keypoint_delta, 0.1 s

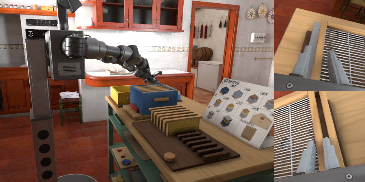R 206 362 1591, 64 70 33, 34 13 -93, 15. L 173 362 1832, 77 57 29, 34 0 -94, 30. Base. Camera 470, 0 23 97, 100 -1 0

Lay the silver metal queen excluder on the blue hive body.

R501500500504502486494498514 L500501500490500529510501473 B500500500
